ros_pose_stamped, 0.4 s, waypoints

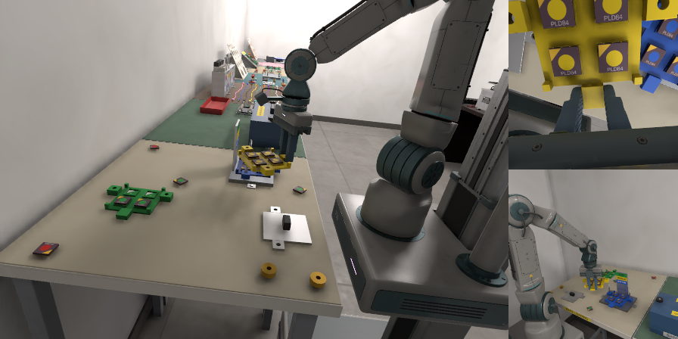R 339 -67 107, 0 1 -100, 45 -89 -1, 23. Camera 402 645 393, 2 -90 -43, -99 -7 10
pose: {position: {x: 0.3387, y: -0.0669, z: 0.1071}, orientation: {x: -0.973, y: -0.232, z: -0.003, w: 0.005}}
gripper: {position: 0.0232}

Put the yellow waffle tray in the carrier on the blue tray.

pose: {position: {x: 0.3560, y: -0.1644, z: 0.0982}, orientation: {x: -1.000, y: -0.002, z: 0.001, w: 0.000}}
gripper: {position: 0.0152}
